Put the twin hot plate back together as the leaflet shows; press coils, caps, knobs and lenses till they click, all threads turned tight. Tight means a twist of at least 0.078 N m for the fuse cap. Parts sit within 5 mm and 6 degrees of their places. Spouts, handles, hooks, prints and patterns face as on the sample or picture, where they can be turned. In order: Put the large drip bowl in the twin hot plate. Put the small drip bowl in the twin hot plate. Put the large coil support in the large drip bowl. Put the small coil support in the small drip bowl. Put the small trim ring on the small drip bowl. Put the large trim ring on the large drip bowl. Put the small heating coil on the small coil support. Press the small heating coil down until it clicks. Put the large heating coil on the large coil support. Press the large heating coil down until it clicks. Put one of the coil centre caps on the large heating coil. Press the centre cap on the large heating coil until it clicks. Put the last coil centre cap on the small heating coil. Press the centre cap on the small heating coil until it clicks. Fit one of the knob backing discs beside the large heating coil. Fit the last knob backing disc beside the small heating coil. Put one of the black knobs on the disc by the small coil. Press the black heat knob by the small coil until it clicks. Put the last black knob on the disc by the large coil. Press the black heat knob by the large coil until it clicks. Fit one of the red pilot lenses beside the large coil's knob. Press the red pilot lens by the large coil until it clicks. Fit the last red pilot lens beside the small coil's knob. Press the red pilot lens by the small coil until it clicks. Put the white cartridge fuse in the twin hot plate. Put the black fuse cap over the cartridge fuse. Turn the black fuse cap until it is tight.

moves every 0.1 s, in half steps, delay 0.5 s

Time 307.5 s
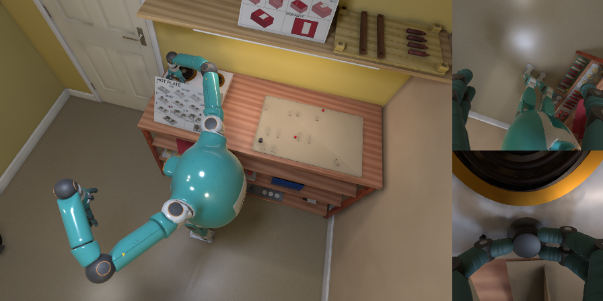C562 R424843551497600501595504470026t500476630i512518630m488519630e484765507 L366782326500600501486499599126t500575645i512426647m488426647e399749263

R500504500t500513494i500490495m500488493
R500508500t500519491i500486493m500484491
R500512500t500519490i500485493m500483491
R500518500t500520490m500482491
R502522499
R502526499t500520488i500484492m500483492
R502532499
R502536499
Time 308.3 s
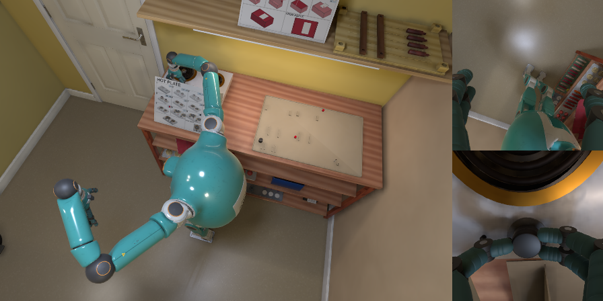C562 R424843551496600502595504470026t500476630i512518630m488519630e484765507 L366781325500600501486499599126t500575645i512426647m488426647e399749263

R501538502
R501542502
R498504505500500500500 L496500508
R499504503499500498500 L496500508
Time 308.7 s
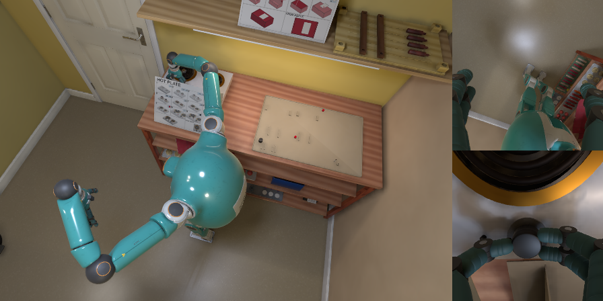C562 R424844551495600502595505470026t500476629i512518630m488519629e484765507 L366782325500600501486499599126t500575645i512426647m488426647e399749263

hold
hold
hold
hold
